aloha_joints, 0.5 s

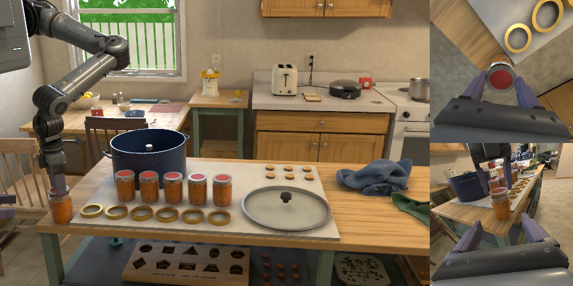R joints -17 48 -87 95 59 25 -154, 139 -137 86, 77 61 -21, 62 -79 0, 84. L joints 74 -5 -117 102 -68 -21 65, 248 -51 122, 0 0 -100, 75 -66 0, 64. Torso joints 710. Base. Camera 985 -994 665, -22 91 -34, 97 23 0
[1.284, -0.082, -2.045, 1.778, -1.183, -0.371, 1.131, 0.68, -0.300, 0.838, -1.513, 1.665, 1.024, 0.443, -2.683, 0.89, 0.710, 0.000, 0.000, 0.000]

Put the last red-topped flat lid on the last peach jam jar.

[1.264, -0.081, -2.063, 1.752, -1.162, -0.383, 1.106, 0.80, -0.300, 0.838, -1.513, 1.666, 1.024, 0.443, -2.683, 0.89, 0.710, 0.000, 0.000, 0.000]
